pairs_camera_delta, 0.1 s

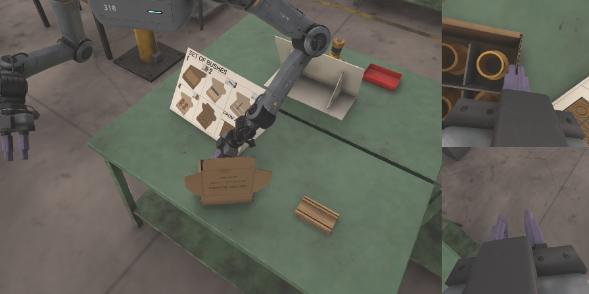R -602 27 954, 7 100 -1, -100 7 -7, 32. L -20 50 1278, -52 57 64, -8 -77 63, 3. Base. Camera 1093, 1 -63 -78

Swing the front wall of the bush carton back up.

R: position x=+0 y=+0 z=+1 | L: position x=-37 y=-7 z=+5 rotation rx=+0.0 ry=-6.4 rz=-6.4 grip=-3 | base forward=+0 left=+0 turn_left=+0.0
